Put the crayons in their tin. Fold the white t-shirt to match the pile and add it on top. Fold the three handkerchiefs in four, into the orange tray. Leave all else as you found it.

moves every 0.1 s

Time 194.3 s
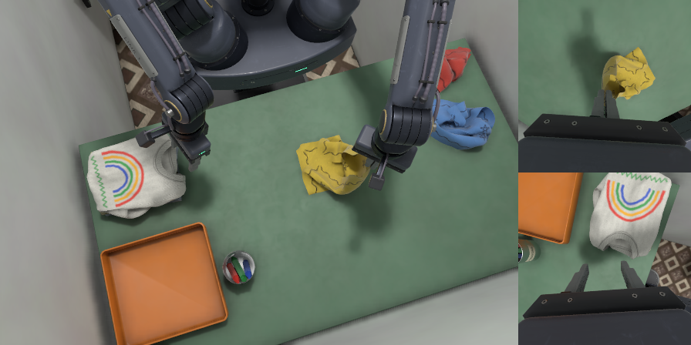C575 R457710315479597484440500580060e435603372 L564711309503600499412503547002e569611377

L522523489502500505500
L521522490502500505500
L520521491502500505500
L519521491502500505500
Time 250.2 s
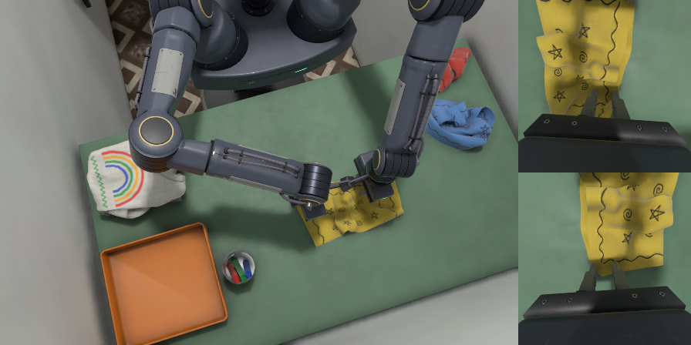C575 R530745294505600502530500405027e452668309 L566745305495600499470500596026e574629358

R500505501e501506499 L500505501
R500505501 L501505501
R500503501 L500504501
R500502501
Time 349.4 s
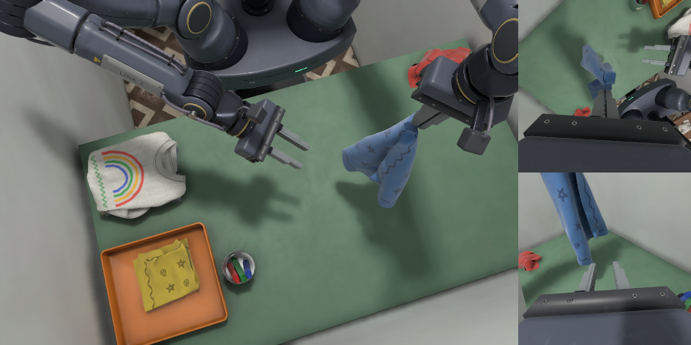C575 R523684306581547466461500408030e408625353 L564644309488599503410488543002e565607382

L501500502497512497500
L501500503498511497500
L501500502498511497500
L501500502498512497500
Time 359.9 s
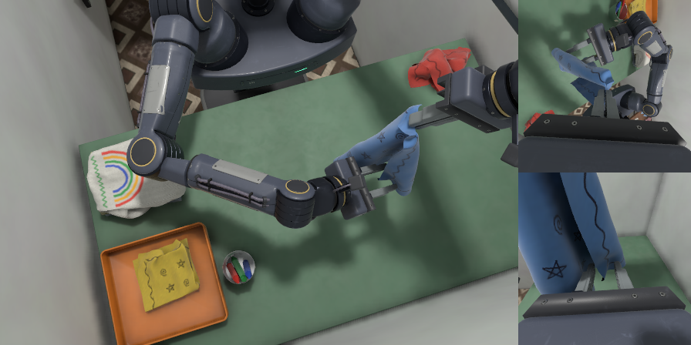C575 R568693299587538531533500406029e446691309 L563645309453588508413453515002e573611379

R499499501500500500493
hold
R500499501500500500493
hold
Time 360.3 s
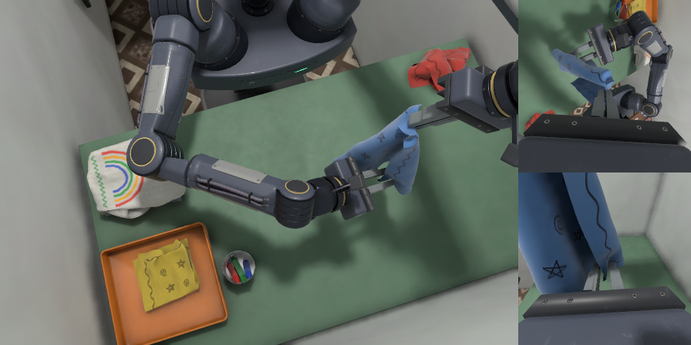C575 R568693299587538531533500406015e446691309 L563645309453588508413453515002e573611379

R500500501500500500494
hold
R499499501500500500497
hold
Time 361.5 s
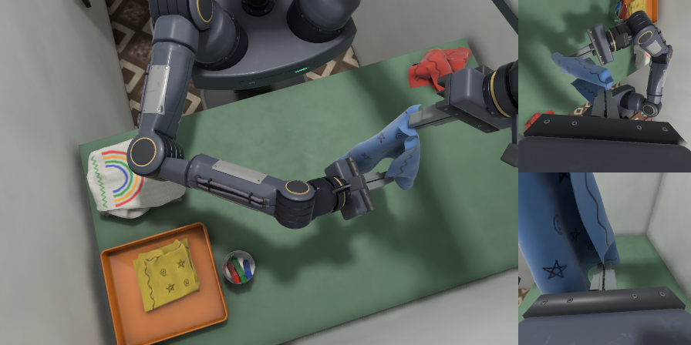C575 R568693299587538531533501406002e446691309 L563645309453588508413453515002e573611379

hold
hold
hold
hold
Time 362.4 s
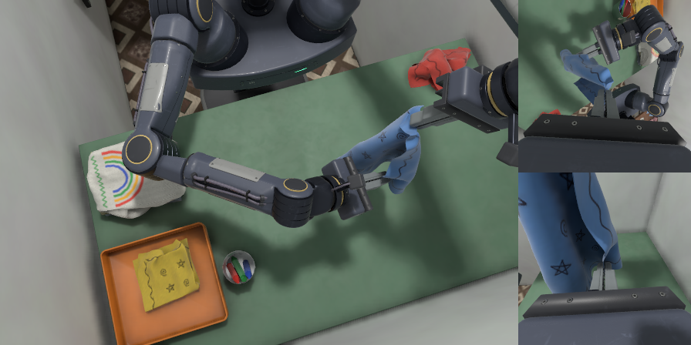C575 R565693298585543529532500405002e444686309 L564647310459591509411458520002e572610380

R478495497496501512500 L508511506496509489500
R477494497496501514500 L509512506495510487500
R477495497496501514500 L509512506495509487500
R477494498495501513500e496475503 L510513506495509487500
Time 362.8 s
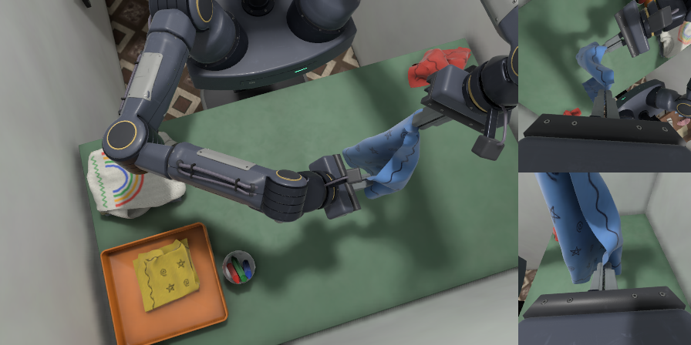C575 R556691296577559525531501405002e440673310 L567652312475597507409474533002e569607385

R477494498495501513500 L510513506495511488500
R479494499496500514500 L508511506496512490500
R483492501496500513500 L507510505497513492500
R486491502496500512500 L506509504498514495500
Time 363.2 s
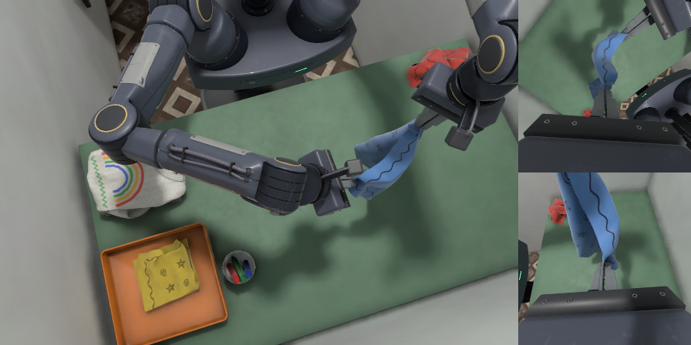C575 R546688295562576519530500405002e439662312 L572658314494600504414493551002e569604390

R488491504497500512500 L504508504498515498500
R489491505497500512500 L503508504499516499500
R490490506496500511500 L504508504499516499500
R490490506496500511500 L504507503499516500500
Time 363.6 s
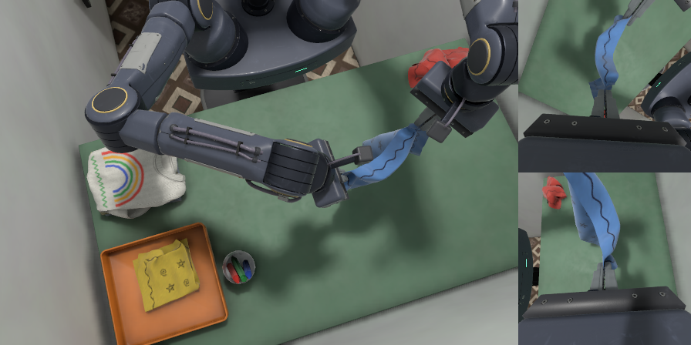C575 R541685296550585516530500405002e441652315 L573662315497600503427496568002e570604392

R490490506497500512500 L504507503499517500500
R490491505497500511500e511486504 L503508503499517499500
R490491505497500511500e511487504 L503508503499517499500
R490490506496500511500e512486505 L503507504499516500500
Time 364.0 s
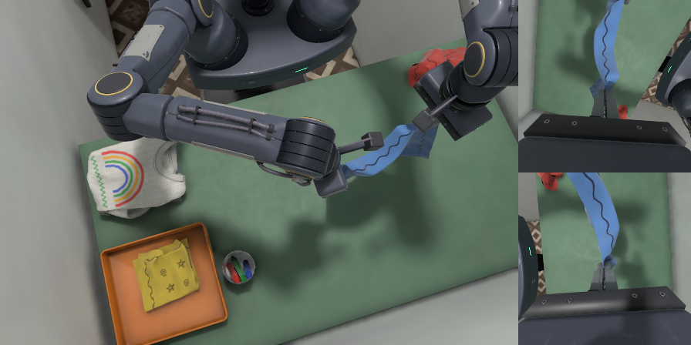C575 R537681298534593511530500405002e446644317 L575666316498600502447497585002e572604393

R490490506496500512500 L504507504499516500500
R490491506497500511500 L504507504499516499500
R490490506497500511500 L503508503499517499500
R490490505497500511500 L503508503499517500500
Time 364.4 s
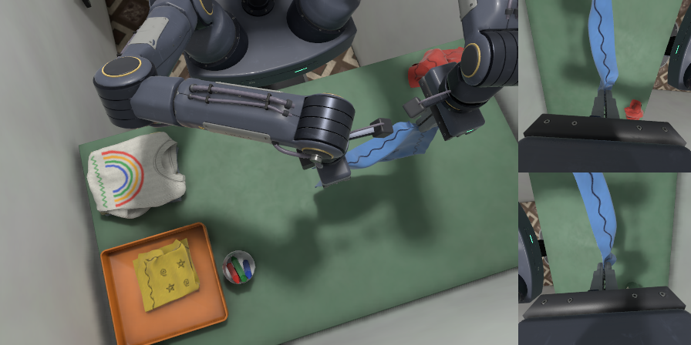C575 R532676301515599505530500405002e450638320 L577670317500600501474499597002e574604395

R491491505497500511500 L503507503500515500500e500500500
R491493505497500510500e510488507 L503506503500513500500
R493494504497500507500e506487508 L501504502499510499500
R496495503498500504500e504490507 L501502502499506499500
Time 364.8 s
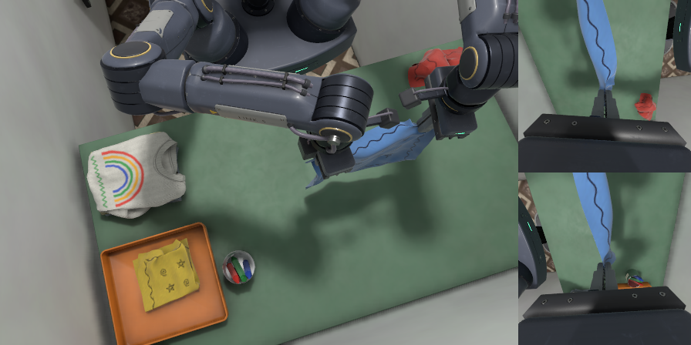C575 R528673302501600501530500404002e454632324 L578673318500600501494500600002e575603396

R498498502 L500500502500503500500
hold
hold
hold
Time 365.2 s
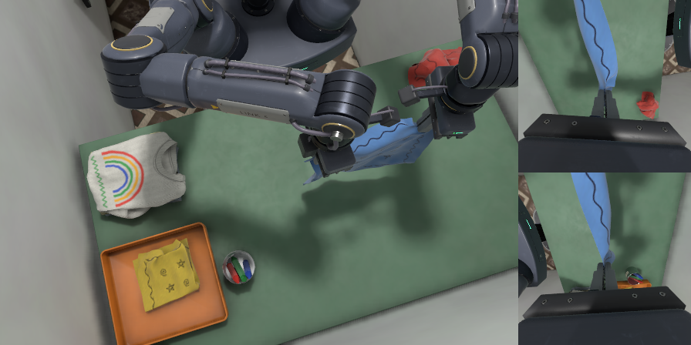C575 R528673303500600500530500404002e455631325 L578673318500600501496499600002e575604396

hold
hold
hold
hold
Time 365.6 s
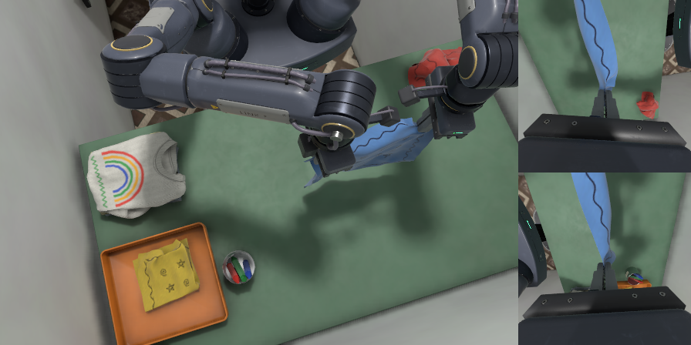C575 R528673303500600500530500405002e455631325 L578673318500600501496499600002e575604396

hold
hold
hold
hold
hold
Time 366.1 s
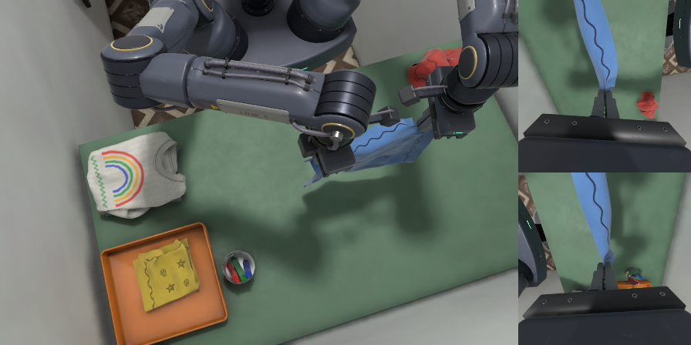C575 R528673303500600500530500405002e455631325 L578673318500600501496499600002e575604396

hold
hold
hold
L500500501
R499501500 L500503501
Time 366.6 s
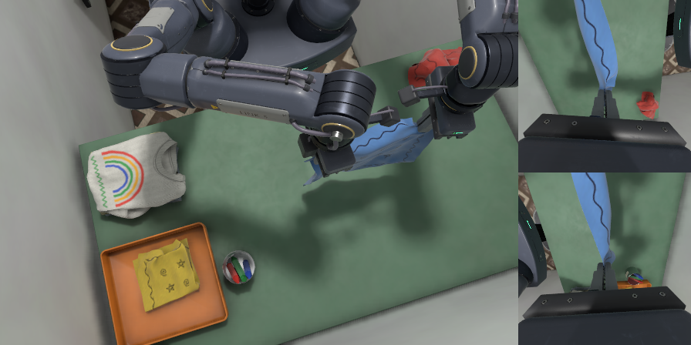C575 R528673303500600500530500405002e455631325 L578673318500600501496499600002e575604396

R499504500 L499507500500501500500
R499508500 L499512500
R498511499 L499518499500502500500
R498513499 L499522499
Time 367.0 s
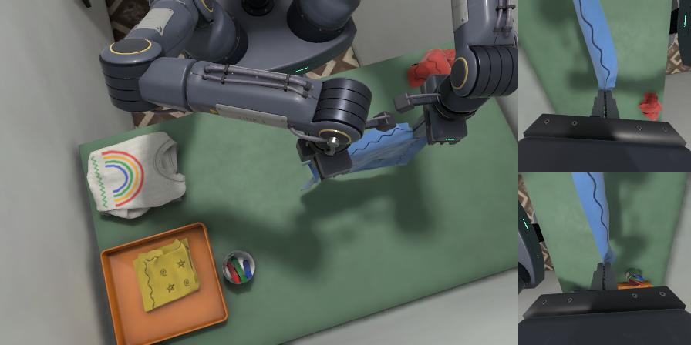C575 R528677302500600500530500405002e454632324 L578680318500600501498499600002e575604394

R499514498 L499525498499502500500
R499516495 L500525496499503500500
R501517492 L501523493500504500500
R503517488 L503521488500504500500
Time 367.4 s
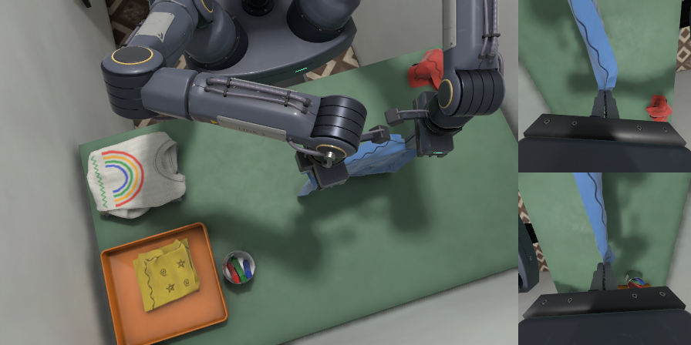C575 R528684299500600500530500404002e453635322 L578690315500600501502499600002e575606390

R504516485 L505518485500503500500
R505517483 L505517483499503500500
R505517482 L505517482499503500500
R505518482e511516491 L505518481500504500500
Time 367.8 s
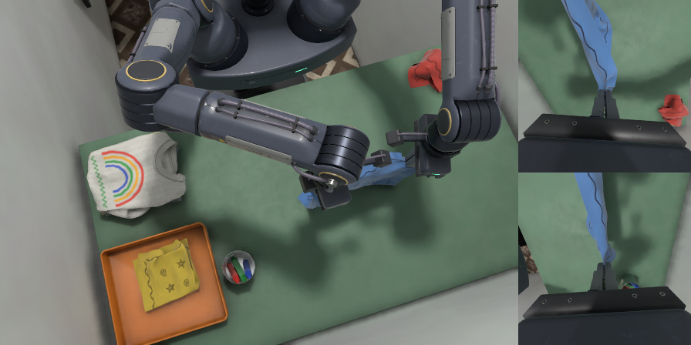C575 R530692291500600500530500405002e457640319 L581699307500600501508499600002e576611381

R505517481e511517491 L506518481500504499500
R505517481 L506517481499504499500
R505517482 L505517482499504500500
R505518483 L505518483500503500500
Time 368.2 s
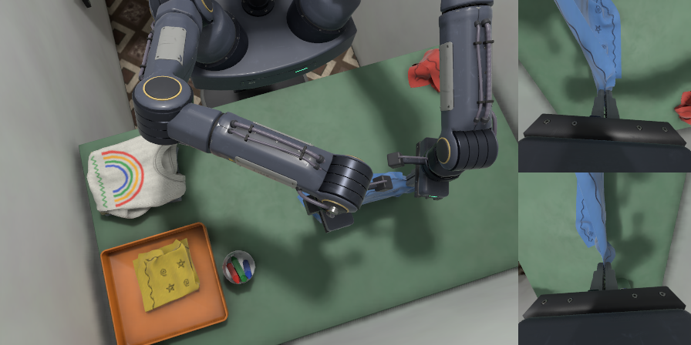C575 R533700282500600500530500405002e461646316 L584707298500600501514499599002e577617371

R505519484 L505519484500503500500
R504520485 L505520485499504500500
R504521486 L504521486499504500500
R504519488 L503519488500504500500
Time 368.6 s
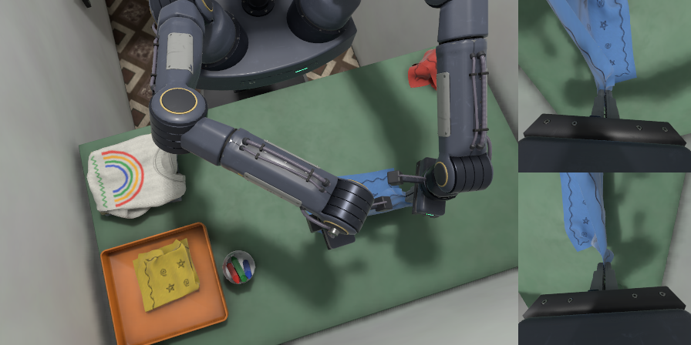C575 R535710275500600500530500404002e466652314 L586716291500600501519499598002e578625363

R503516491 L502516491500503500500
R502512494 L502512494499502500500
R501508496 L501508496
hold
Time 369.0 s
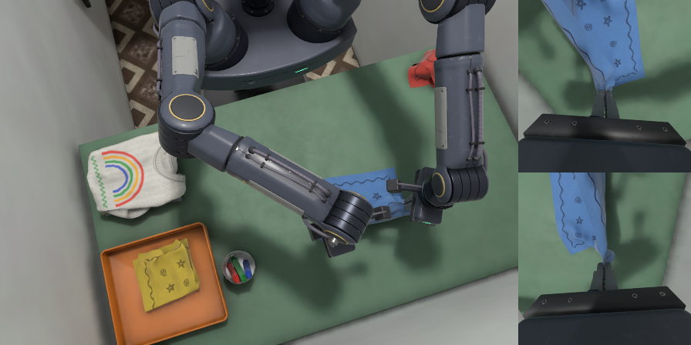C575 R536715272500600500530500405002e469656313 L587721288500600500522500598002e579630360

hold
L500499501
hold
L500499502
R498496503500500501500 L499496503
R497491505499500502500e502498500 L498492505501499502500
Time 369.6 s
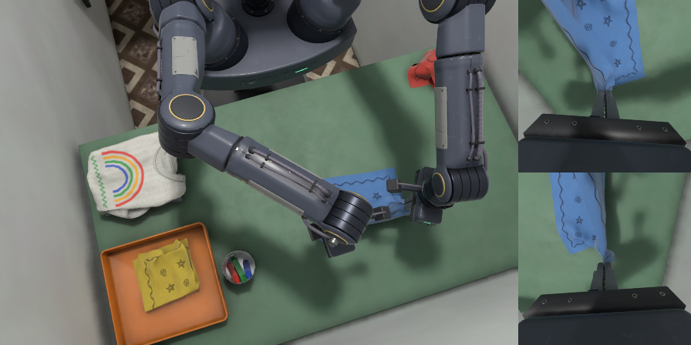C575 R536714273499600500530500405002e468655313 L587721288500600500522500598002e579629360

R496484509499500504500e503494502 L496485509501497504500
R495479512499500506500e504488505 L496479513501495506500
R494474515498500507500e505484507 L495475515501494508500
R493472516497500508500e505483508 L495474516501494508500
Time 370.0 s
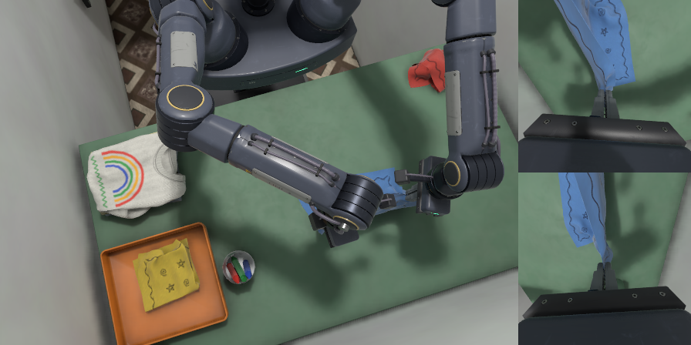C575 R534706277492600498530500404002e469650315 L585713293491600501515500599002e581625365

R493472518498500508500e505484508 L494473518502494508500
R493472519498500507500 L493473519502495507500
R494474519498500506500 L494475519501496506500
R493475520499500506500e504477513 L494475520500497506500
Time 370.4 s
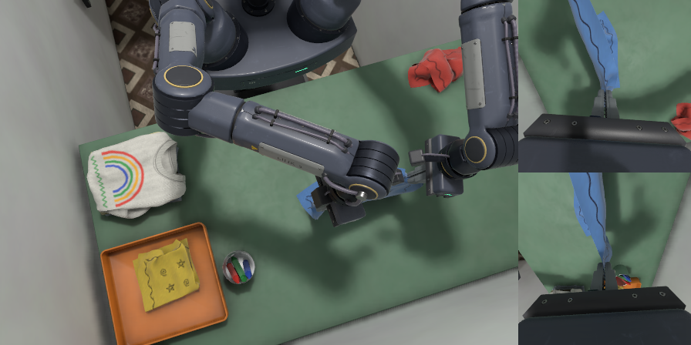C575 R531694285481598494530500405002e470642319 L582701301481598502507500600002e583618374

R493475521499500506500e504471518 L493475521500497506500
R494474521499500505500e504471520 L493475521501497505500
R494476520499500504500e504476519 L494478519501498505500
R494479517499501504500e503481516 L495481516501498504500
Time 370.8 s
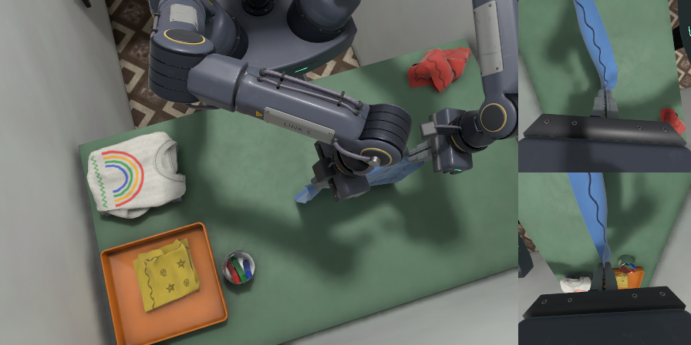C575 R528683294473596492530500405002e471629328 L580691309472596501503500600002e585612384

R496485512499501503500e503487512 L496485512500499503500
R497491507e503491508 L496490508500499502500
R498496504500500501500 L498496504
L499498502
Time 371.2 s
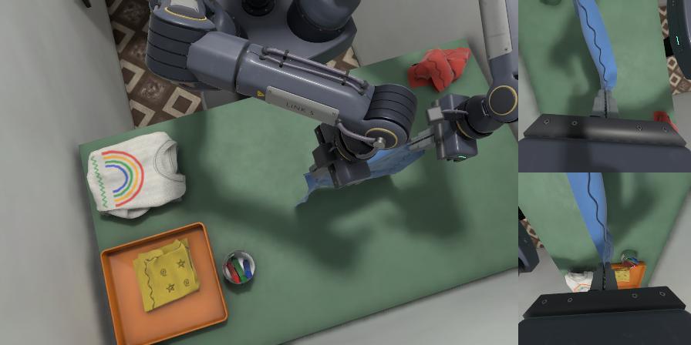C575 R527678297470595491529500404002e472625332 L579687313469595501501500600002e585610388

hold
hold
R499499501
hold
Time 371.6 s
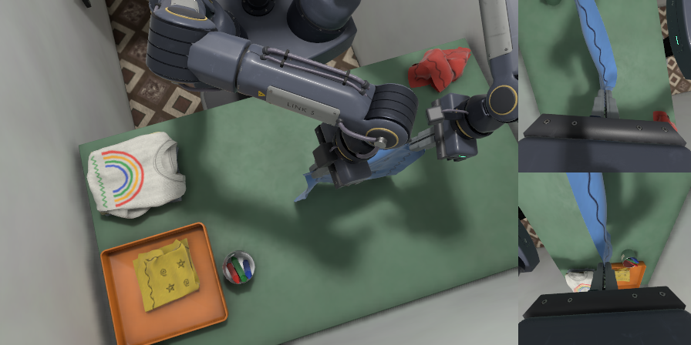C575 R527679297470595491529500404002e472625332 L579687313469595501501500600002e585610388

hold
R498499501 L499499500
hold
hold
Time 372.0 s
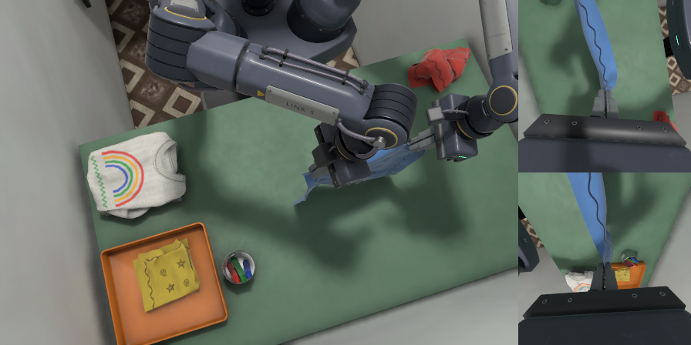C575 R527678297470595491529500404002e471624332 L579686313469595501501500600002e585610388

hold
hold
hold
hold
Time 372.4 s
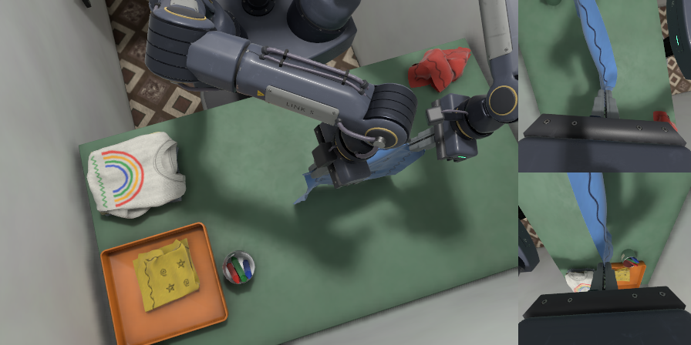C575 R527678297470595491529500404002e471624332 L579686313469595501501500600002e585610388

hold
hold
hold
hold
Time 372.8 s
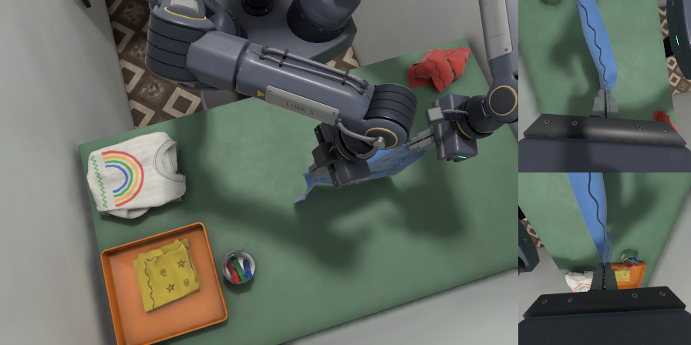C575 R527678297470595491529500404002e471624332 L579686313469595501501500600002e585610388

hold
hold
R498500504 L498500505
R497500509500500499500 L497500509
R494500516500500498500 L495500516500500499500
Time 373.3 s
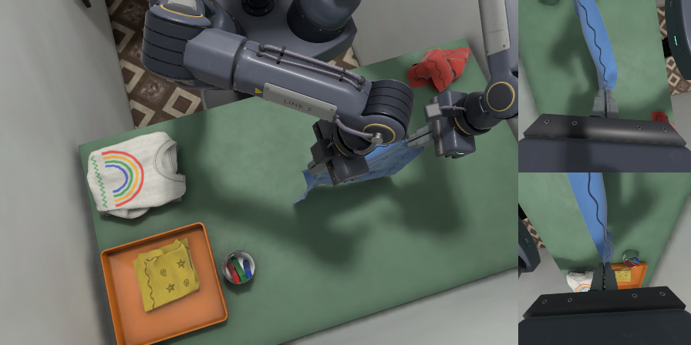C575 R526679299471595491529500404002e470624332 L578687315469595501501500600002e585610389

R492500521501500498500 L494500521500500498500
R491501525501500498500 L494501526500500497500
R491502524501500498500 L494502525500501497500
R493505518501500498500 L495505519
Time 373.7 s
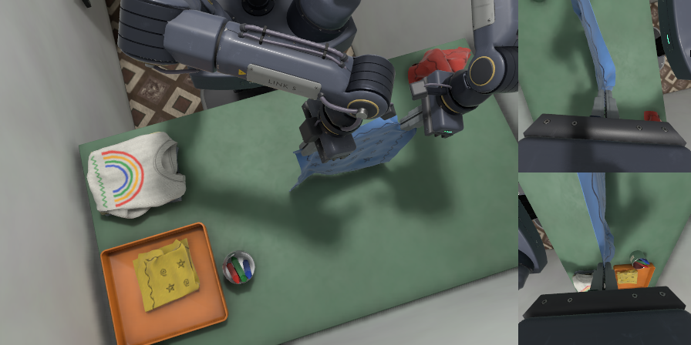C575 R522680309474596492529500404002e463619336 L575688326473596501502500600002e584606398

R496509509 L497509510500501499500
R500514498501500499500 L501514499500502499500e497502491
R503517489 L503517490500503499500
R504519484 L504519483500504500500
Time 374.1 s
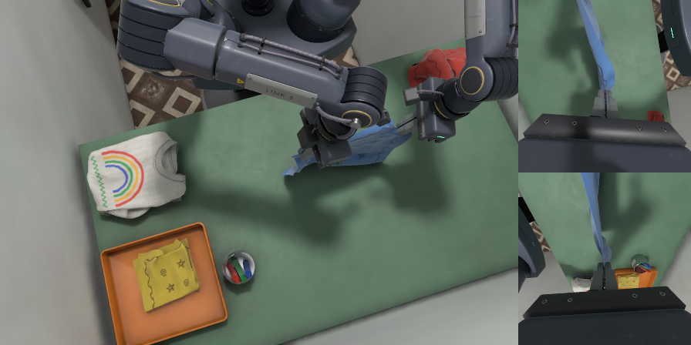C575 R523687307475597493529501404002e463621334 L576695324474597502506499600002e583606396

R505519482 L506519481500504500500
R505518480 L506518481500503500500
R505517480e509516487 L506517480499503499500
R505517479e509517487 L506517479499503499500
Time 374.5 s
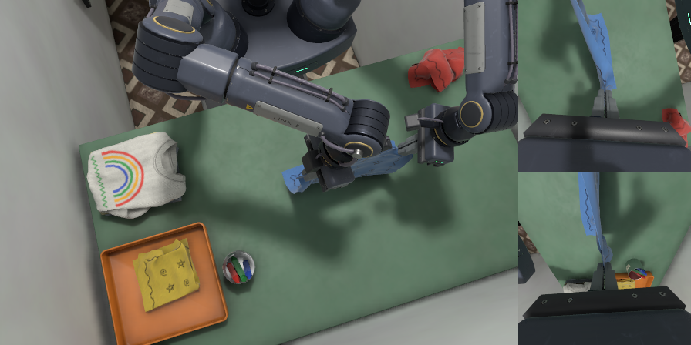C575 R526695298475597493529501404002e466627329 L579703314475597503511500599002e585612385

R506516478e511516488 L506516478500503500500
R507515478e512515490 L506515478500502500500
R507515478e513516491 L506515478499503500500
R506514478e513517491 L506515478499503500500
